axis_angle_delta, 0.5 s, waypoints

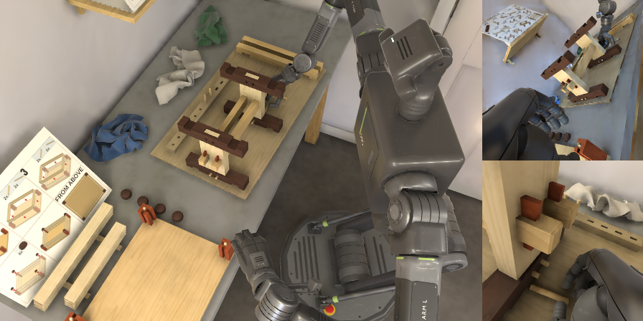R 314 -402 16, 16 39 -91, 93 -37 0, 9, tips 17 29 106, 18 64 108, 6 44 74, -10 40 66, -21 39 60. L 385 231 192, 24 -38 -90, -17 89 -42, 41, tips 15 -19 125, 21 -74 126, 5 -75 126, -13 -75 121, -27 -77 110. Base. Camera 383 638 1223, 2 -55 -83, -100 1 -3

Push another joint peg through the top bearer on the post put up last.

right position: 0.0 0.0 -0.9; gripper: 1.0; thumb: 0.0 -0.1 0.0; index: 0.0 0.0 0.0; middle: 0.0 0.1 0.0; ring: -0.1 0.0 0.0; little: 0.0 0.0 0.0
left position: 0.0 0.0 0.0; gripper: 4.0; thumb: 0.0 0.0 0.0; index: 0.0 -0.1 0.0; middle: 0.0 0.0 0.0; little: 0.0 0.1 0.0
base: 0.0 0.0 0.0
